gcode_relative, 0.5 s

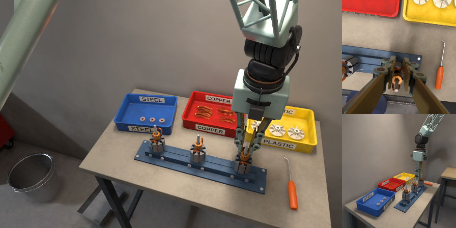R 674 -521 113, 0 0 -100, -31 -95 0, 17. Base. Camera 212 -343 701, 72 6 -69, 3 -100 -6

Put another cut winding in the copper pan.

G91 G1 X0.1 Y0.2 Z37.7 A0.0 B0.0 C0.0 S0.0
